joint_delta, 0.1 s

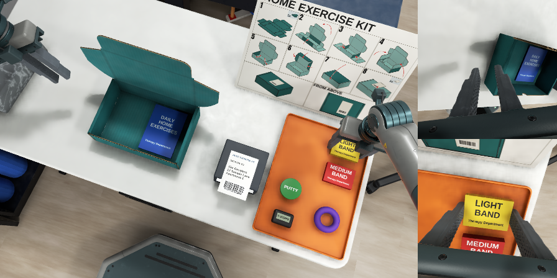R joints 77 45 -94 76 -96 75 -148, 681 -375 760, -1 0 -100, 0 -100 0, 78. L joints 75 68 -77 94 107 -79 48, 578 402 901, 0 -42 -91, 42 -82 38, 26. Torso joints 672. Base. Camera 317 -93 1767, 25 9 -96, 33 -94 0

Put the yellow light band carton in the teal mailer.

R540514502528518536510487 L499500500501500501500500 B500500500
